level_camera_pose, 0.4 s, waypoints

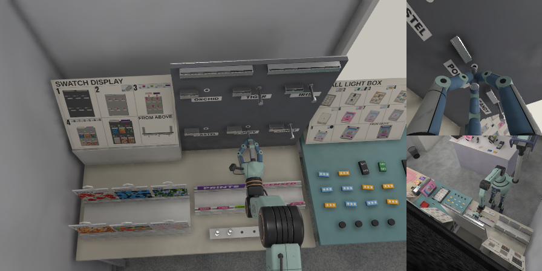R 179 1207 523, -5 -1 100, 86 -50 4, 5, tips 0 -11 145, 9 4 145, -9 6 145. Base. Camera 1425, 0 91 41, 100 0 0
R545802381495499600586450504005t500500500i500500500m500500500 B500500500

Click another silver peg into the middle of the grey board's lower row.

R545802381496498600586450502002t500518489i478489483m524486481
